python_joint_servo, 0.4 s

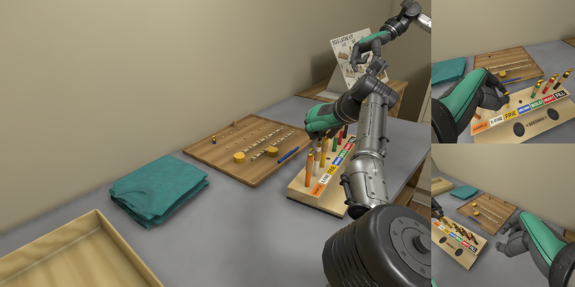R joints 142 60 -90 68 129 -82 9, 613 -285 232, -20 54 -82, 94 34 0, 11, tips 15 29 125, 15 65 126, 6 43 74, -10 41 66, -21 39 59. L joints 142 54 -90 121 82 -67 91, 549 54 145, 9 -49 -87, -99 -13 -3, 0, tips 16 -37 124, 16 -54 125, 7 -43 67, -10 -41 60, -22 -40 54. Torso joints 70. Base. Camera 257 687 489, 66 -57 -48, -68 -73 -7
right.servo_j([2.484, 1.040, -1.578, 1.190, 2.260, -1.436, 0.153])
right.gripper.move(0.011)
right.move_thumb(0.015, 0.029, 0.125)
right.move_index(0.015, 0.065, 0.126)
right.move_middle(0.006, 0.043, 0.074)
right.move_ring(-0.010, 0.041, 0.066)
right.move_little(-0.021, 0.039, 0.059)
left.servo_j([2.470, 0.939, -1.575, 2.115, 1.436, -1.170, 1.594])
left.gripper.move(0.000)
left.move_thumb(0.016, -0.037, 0.124)
left.move_index(0.016, -0.054, 0.125)
left.move_middle(0.007, -0.043, 0.067)
left.move_ring(-0.010, -0.041, 0.060)
left.move_little(-0.022, -0.040, 0.054)
torso.move(0.070)
base.move(0.000, 0.000, 0.000)

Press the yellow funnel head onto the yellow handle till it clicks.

right.servo_j([2.481, 1.039, -1.579, 1.190, 2.260, -1.434, 0.151])
right.move_index(0.014, 0.066, 0.125)
right.move_ring(-0.010, 0.041, 0.065)
left.servo_j([2.492, 0.936, -1.597, 2.109, 1.446, -1.160, 1.592])
left.move_thumb(0.017, -0.042, 0.122)
left.move_index(0.017, -0.048, 0.123)
left.move_middle(0.007, -0.044, 0.065)
left.move_ring(-0.010, -0.042, 0.058)
left.move_little(-0.021, -0.041, 0.053)
